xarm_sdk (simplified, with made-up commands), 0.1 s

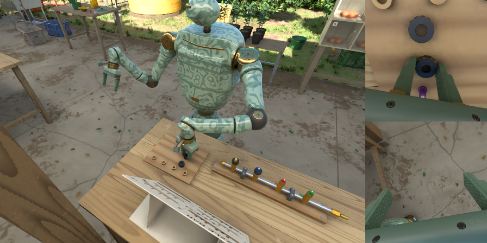R 409 -501 142, 48 0 -88, 0 -100 0, 110. L 485 177 25, 0 -1 -100, -18 -98 1, 31. Base. Camera 967 521 791, -59 -45 -67, -60 80 0
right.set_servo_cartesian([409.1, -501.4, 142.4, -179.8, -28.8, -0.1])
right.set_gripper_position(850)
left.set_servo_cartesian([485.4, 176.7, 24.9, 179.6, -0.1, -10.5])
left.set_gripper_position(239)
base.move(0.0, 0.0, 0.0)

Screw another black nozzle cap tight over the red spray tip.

right.set_servo_cartesian([409.2, -501.4, 142.4, -179.8, -28.8, -0.1])
left.set_servo_cartesian([485.2, 176.7, 29.5, 179.6, -0.1, -9.5])
left.set_gripper_position(195)
base.move(0.1, 0.0, 0.0)
